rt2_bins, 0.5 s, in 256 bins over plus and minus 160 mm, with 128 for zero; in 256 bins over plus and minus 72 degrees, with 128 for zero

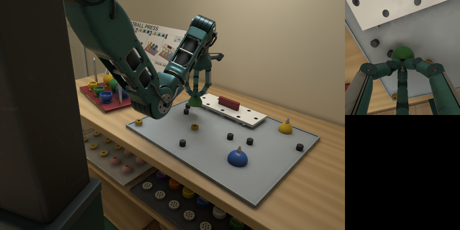R 525 -114 108, 1 0 -100, -96 -29 0, 6, tips 0 -11 152, 10 6 152, -10 6 152. Base. Camera -317 -308 468, 84 28 -47, 33 -94 3

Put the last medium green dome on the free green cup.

0 141 220 153 128 128 151 255 128 128 128 128 128 128 128 128 128 128 128 128
